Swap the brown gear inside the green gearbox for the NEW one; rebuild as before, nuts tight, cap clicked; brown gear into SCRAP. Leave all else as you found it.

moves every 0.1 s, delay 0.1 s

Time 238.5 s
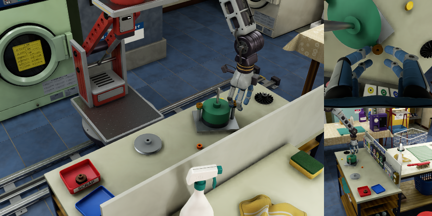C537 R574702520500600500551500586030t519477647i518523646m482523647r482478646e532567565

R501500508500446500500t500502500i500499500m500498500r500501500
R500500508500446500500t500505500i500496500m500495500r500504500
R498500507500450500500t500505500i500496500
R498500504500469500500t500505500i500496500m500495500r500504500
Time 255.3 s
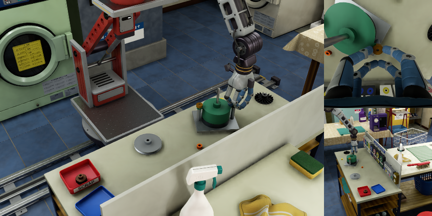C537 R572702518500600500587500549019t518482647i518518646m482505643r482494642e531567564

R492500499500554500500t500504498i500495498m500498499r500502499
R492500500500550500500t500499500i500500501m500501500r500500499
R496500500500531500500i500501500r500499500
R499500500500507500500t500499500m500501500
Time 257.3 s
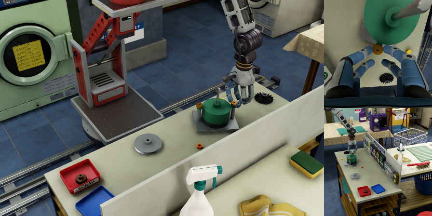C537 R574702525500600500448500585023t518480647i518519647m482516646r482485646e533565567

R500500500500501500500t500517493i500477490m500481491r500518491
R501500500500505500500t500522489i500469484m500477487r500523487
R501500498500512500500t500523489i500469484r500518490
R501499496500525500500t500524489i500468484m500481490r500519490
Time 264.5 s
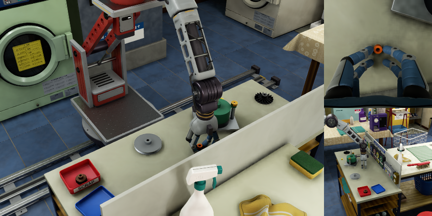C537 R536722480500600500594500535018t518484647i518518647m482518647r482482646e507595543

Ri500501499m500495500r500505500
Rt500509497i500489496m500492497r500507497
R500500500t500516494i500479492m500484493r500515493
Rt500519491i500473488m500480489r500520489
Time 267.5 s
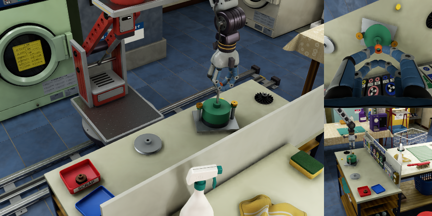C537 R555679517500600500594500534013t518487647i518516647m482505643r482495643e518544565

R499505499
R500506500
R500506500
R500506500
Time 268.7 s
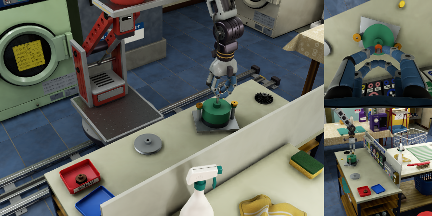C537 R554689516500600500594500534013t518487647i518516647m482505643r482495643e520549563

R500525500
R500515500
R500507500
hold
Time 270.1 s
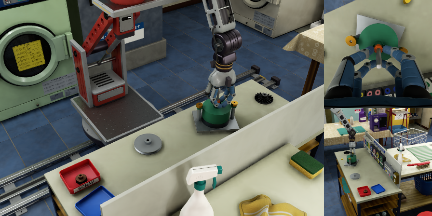C537 R554698516500600500594500534018t518485647i518519647m482508644r482493644e522558560

Ri500506500m500511502r500489502
Ri500503500m500510502r500490502
R500498500t500499500i500500499m500507502r500493502
R500490500i500498500
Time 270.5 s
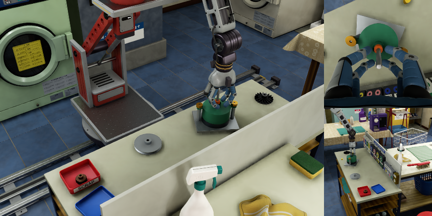C537 R554698516500600500594500534030t518478647i518524647m482517645r482483645e522558560

R500479500i500498500
R500465500
R499456499t500499500i500501500m500502500r500497500
R494460498t500496500i500505500m500506500r500494500
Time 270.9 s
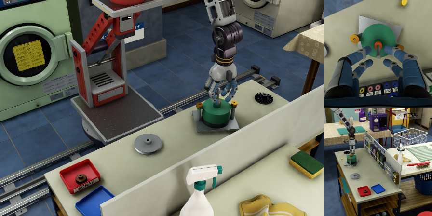C537 R554690516500600500594500534028t518478647i518522647m482521647r482479647e520551562

R487473495500501501500t500492500i500508500m500509500r500491500
R472489488500503501500t500490500i500510500m500511500r500489500
R458502481500505500500t500489500i500511500m500511500r500489500
R448513477500506500500t500489500i500512500m500512500r500489500
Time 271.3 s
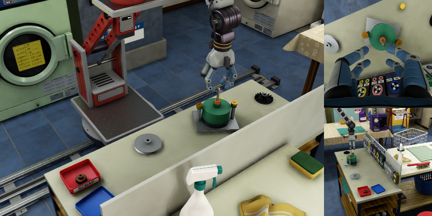C537 R548678514500600500595500532043t518470647i518529647m482529647r482471647e515542564

R446518477500506500500t500489500i500512500m500512500r500488500
R446521477500506500500t500489500i500512500m500512500r500488500
R447523477500506500500t500489500i500512500m500512500r500488500
R447526477500506500500t500489500i500512500m500511500r500488500
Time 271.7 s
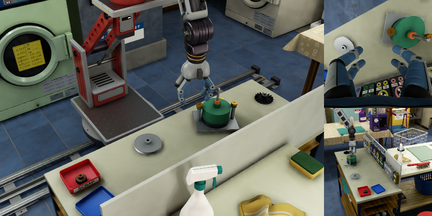C537 R526684504500600500597500523071t518456647i518543647m482543647r482457647e502545555

R448528477499506501500t500489500i500511500m500511500r500489500
R450530478499506501500t500489500i500511500m500511500r500489500
R453533480500505500500t500491500i500510500m500510500r500490500
R457536482500505500500
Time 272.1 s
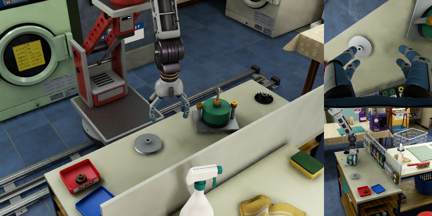C537 R504696494500600500599500515099t518442647i518557647m482557647r482443647e489555545

R464537485500504500500i500503499
R478531490
R489522495499501501500
R497512498
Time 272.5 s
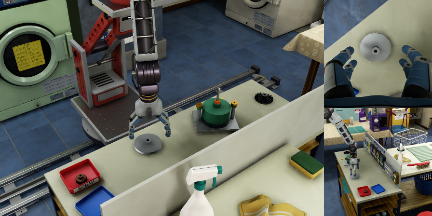C537 R489711488501600501600499509111t518437647i518563647m482563647r482436647e480569538

R499504500
hold
hold
hold
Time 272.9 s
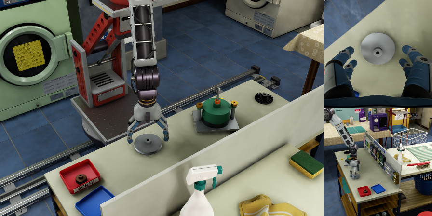C537 R488714487500600500600500509111t518436647i518564646m482563647r482436647e480571537

hold
hold
R500510500
R499519500
R499521500
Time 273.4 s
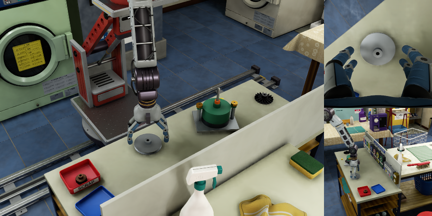C537 R488717488500600500600500509111t518436647i518564646m482563647r482436647e480572537

R500516500t500502499i500497500r500500499
R500509500t500506499i500494500m500496499r500504499
R500503500t500508500i500491501m500493500r500507500
Rt500510500i500490500m500490499r500510500
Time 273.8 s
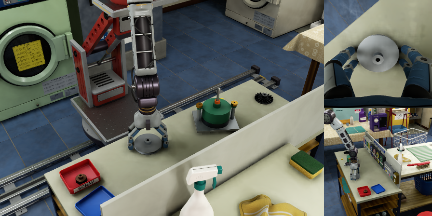C537 R487722488500600500600500509103t518441646i518560646m482561647r482439646e480578536

Rt500508500i500489500m500490500r500511500
Rt500506500i500495500m500490500r500510500
Rt500495500i500498500m500498500r500501500
Rt500506501i500482500m500483500r500516500
Rt500518500i500466497m500467497r500532497
Rt500527499i500457493m500457493r500545493
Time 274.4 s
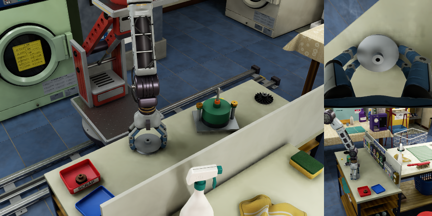C537 R488722488500600500600500509091t518445647i518552646m482552646r482446646e480578536

hold
R500499500m500460493
R500493500
R501485500
R504471501
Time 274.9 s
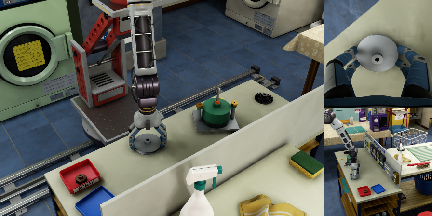C537 R487722488499600500600501509088t518447647i518550647m482550647r482447646e480578536

R510460505
R521452510
R531452516
R539456520
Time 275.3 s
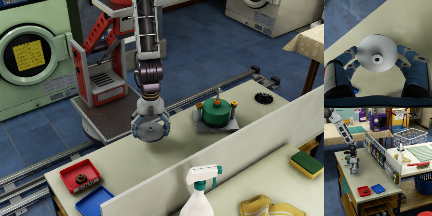C537 R492707490500600499600500509088t518447647i518550647m482550647r482447646e483564540

R543461522
R547466523
R549469524
R551473525
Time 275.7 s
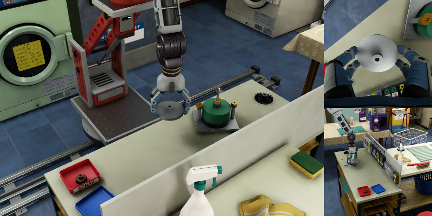C537 R510690499499600499600501509088t518447647i518550647m482550647r482447646e494548549

R551476526
R552480526
R553483527
R552489526
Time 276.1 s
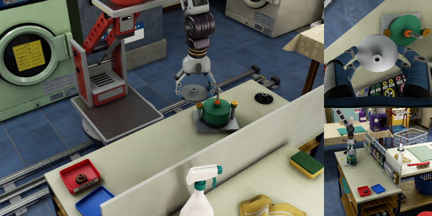C537 R532680510499600499600501509088t518447647i518550647m482550647r482447646e506540559

R547495524
R533503517
R519508509
R508507503
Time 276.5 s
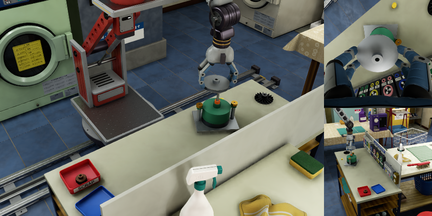C537 R551678520499600499600501509088t518447647i518550647m482550647r482447646e517540567

hold
R500499500500500499500
hold
hold
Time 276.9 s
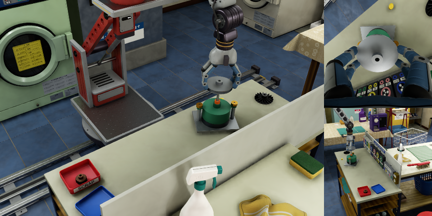C537 R553680521500600500600500509088t518447647i518550647m482550647r482447646e519541567

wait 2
R500500500
R501502500
R501504500
R501504500
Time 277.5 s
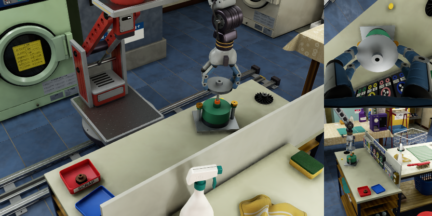C537 R553680521500600500600500509088t518447647i518550647m482550647r482447646e519542567

R500504500
R500504500
R500503500
hold
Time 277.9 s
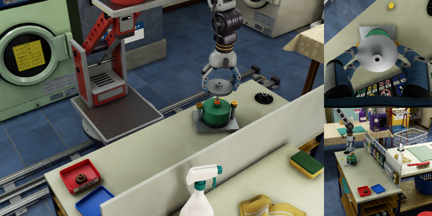C537 R553683521500600500600500509088t518447647i518550647m482550647r482447646e519544566

hold
hold
R500508500
R500517500
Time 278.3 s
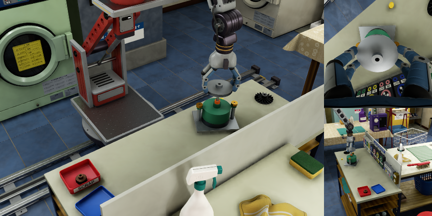C537 R553683521500600499600500509088t518447647i518550647m482550647r482447646e519544566

R500525500
R500525500
R500520500
R500511500
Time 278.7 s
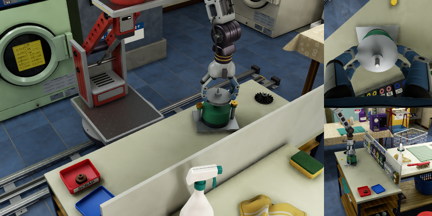C537 R553694521500600500600500509088t518447647i518550647m482550647r482447646e522551563

hold
R500500500
hold
hold
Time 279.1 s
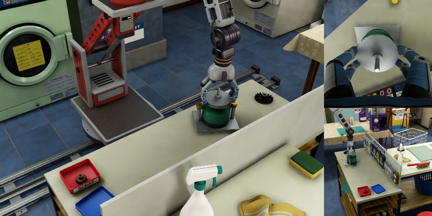C537 R554696521500600500600500509088t518447647i518550647m482550647r482447646e522553562

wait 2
Rt500524499i501461494m501461494r501543494
R500500500t500512500i500481499m500481499r500521500
Rt499500500i500500501m500500501r500500501
Rt500499500i500501500m500501500r500499500
hold
Rt500499500i500500499m500500499r500500499
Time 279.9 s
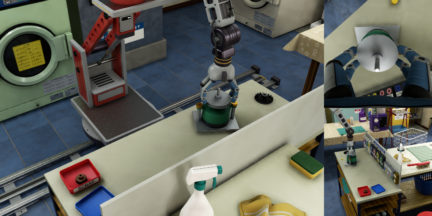C537 R554696521500600500600500509092t518445647i518552647m482552647r482445647e522553562

Ri500501500m500501500r500499500
Rt500495500i500505500m500505500r500496500
Rt500493499i500510500m500510500r500492500
Rt500495499i500508500m500508500r500494500
Rt500498500i500504500r500498500
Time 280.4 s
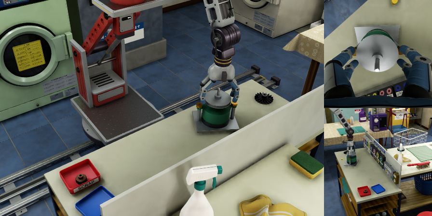C537 R554696521500600500600500509105t518439647i518560647m482559647r482438646e522553562

Rm500501500
R500498500
R500490500
R500480500
R500467500
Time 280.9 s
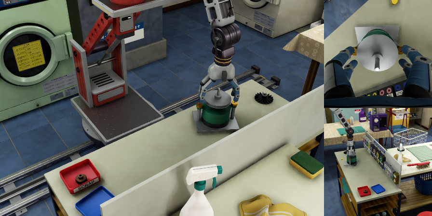C537 R553694521500600500600500509108t518438647i518562647m482562647r482438646e522552563

R501459501t500502500i500498500m500498500r500503500
R507462505t500506500i500495500m500495500r500506500
R516473510t500505500m500495500r500506500
R529489520i500495500m500495500r500506501
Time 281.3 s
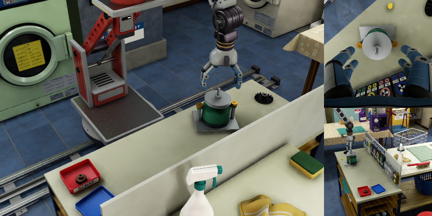C537 R555679521500600499600500509104t518440647i518560647m482560647r482440646e519541568

R540502527t500502500i500495500m500495500r500505501
R547514531i500495500m500496500r500504500
R548519531t500503500i500497500m500497500
R547524531t500503500
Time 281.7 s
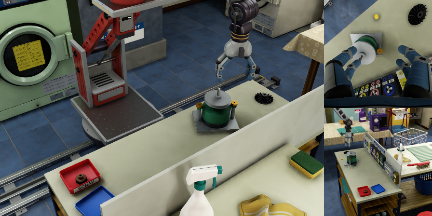C537 R570678532500600499600500509094t518444647i518554647m482554646r482447647e528542575

R545526530t500502500i500495500m500495500r500505500
R544529529t500509500i500485500m500485500r500515500
R543531529t500501500i500501500m500501500r500499500
R542534528i500505500m500505500
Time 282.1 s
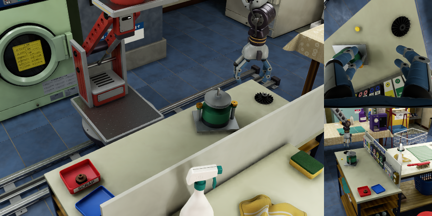C537 R592691546500600499600500509078t518451647i518545647m482545647r482456647e544558583

R539536526
R534539522
R527538518
R517531512
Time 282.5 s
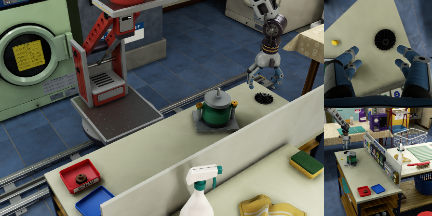C537 R606705556500600499600501509088t518448647i518552647m482552647r482449646e552571588

R509522506
R504511501
R501504500
hold
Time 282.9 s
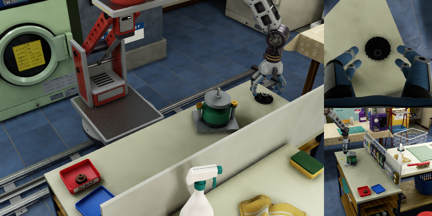C537 R611715559500600500600500509088t518447647i518552647m482552647r482448646e555582590

R499500500501500500500
hold
hold
hold
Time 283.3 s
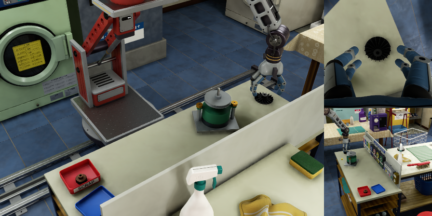C537 R611715559500600500600500509088t518447647i518552647m482552647r482448646e555582590

R500509500
R499518500
R498520500
R500515500t500505500i500498500m500498500r500502500
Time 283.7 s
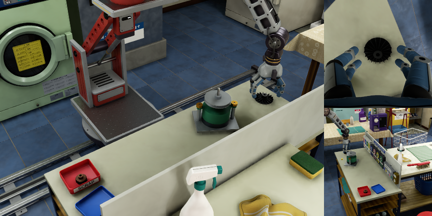C537 R611719559500600500600500509088t518447647i518552647m482552647r482448646e555585590

R500509500t500508500i500495500m500495500r500506500
Rt500511500i500491500m500491500r500509500
Rt500509500i500490500m500489500r500511500
Rt500506500i500489500m500489500r500511500
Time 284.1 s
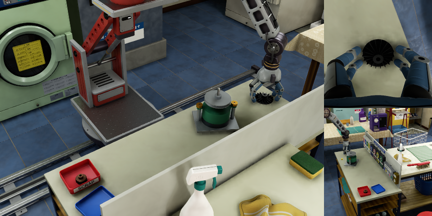C537 R611723559500600500600500509076t518455647i518547647m482548646r482453646e556589589

Rt500504500i500489500m500489500r500511500
Rt500496500i500495500m500496500r500504500
Rt500504499i500486498m500487498r500515498
Rt500512498i500477496m500477496r500525495
Rt500514498i500474495m500474495r500528494
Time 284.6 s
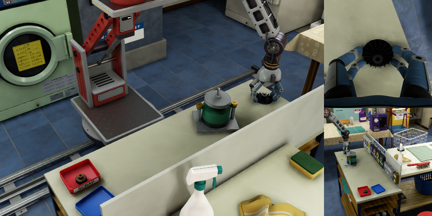C537 R611723559500600500600500509067t518457647i518541647m482540647r482459647e556589589

Rr500528494
R500499500m500476495
R500494500i500476495
R500486500
R497474498
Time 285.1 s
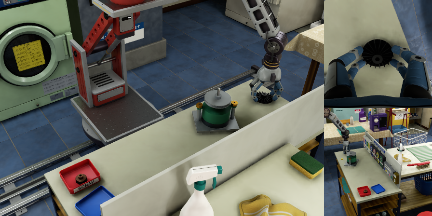C537 R611721559500600500600500509064t519459646i518539646m482538646r482459646e556588589

R492464495
R483456489
R474454483
R467456477
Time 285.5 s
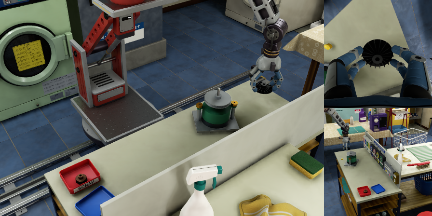C537 R606705556500600500600500509064t519459646i518539646m482538646r482459646e553574588

R463461475
R459465473
R456469472
R455473470
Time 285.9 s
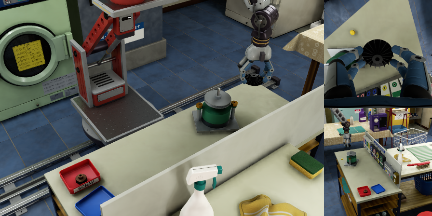C537 R589689545501600500600499509064t519459646i518539646m482538646r482459646e542555582

R454476469
R453480468
R452484469
R454490470
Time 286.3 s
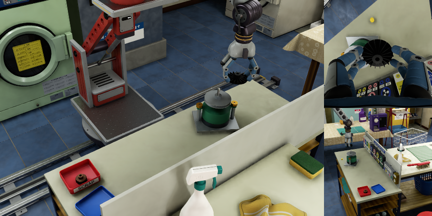C537 R569679532500600500600500509064t519459646i518539646m482538646r482459646e529543575

R458496472
R471504480
R484508489
R493507496
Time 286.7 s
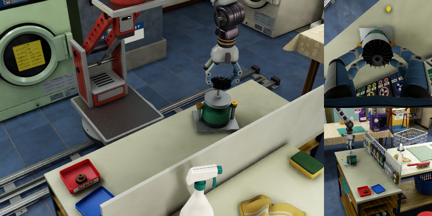C537 R554678522500600501600500509064t519459646i518539646m482538646r482459646e519540568

hold
hold
R501500500499500500500
hold
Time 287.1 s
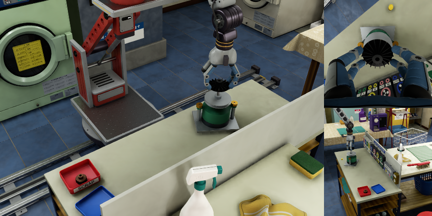C537 R553679521500600500600500509064t519459646i518539646m482538646r482459646e518541567

R500500500
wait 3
R501501500
R501504500
R501505500
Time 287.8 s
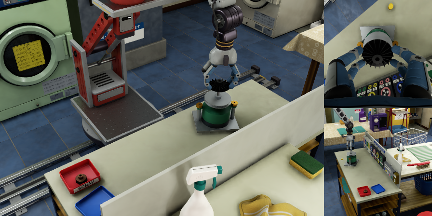C537 R553680521500600500600500509064t519459646i518539646m482538646r482459646e518541567

R501506500
R501505500
R500505500
R500504500
